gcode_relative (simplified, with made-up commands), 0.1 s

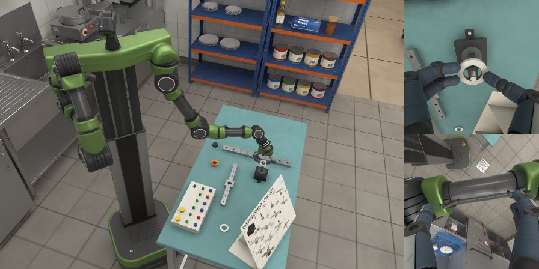R 253 -201 1659, 0 0 -100, 100 0 0, 126, tips 0 -75 146, 12 74 147, -12 74 147. L 314 747 975, 1 2 -100, 82 58 2, 34, tips 0 26 130, 12 -24 131, -12 -25 132. Base. Camera 1366 -211 2451, -66 33 -68, 42 91 3

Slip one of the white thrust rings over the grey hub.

T2 G91 G1 X0.1 Y0.1 Z-2.4 A0.0 B0.0 C0.0 S19.1
